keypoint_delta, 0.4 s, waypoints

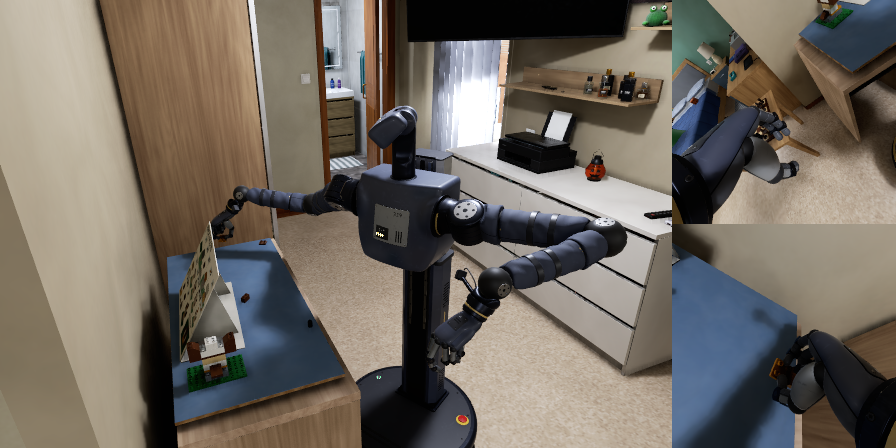R -525 831 1783, -1 100 0, -100 -1 -8, 7, tips 17 30 107, 18 62 108, 6 44 67, -10 40 59, -21 39 53. L 226 746 868, 0 100 0, 94 0 35, 43, tips 15 -18 125, 24 -75 125, 6 -76 125, -10 -40 66, -22 -39 60. Base. Camera 1681, -2 40 92, 100 5 0

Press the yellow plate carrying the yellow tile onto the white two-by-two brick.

R487369462494499500509499501t501513493i502489494m500500497r500501497l500501498 L500500500504500501496500498t500500500i500500500r500500499l500500500 B500500500
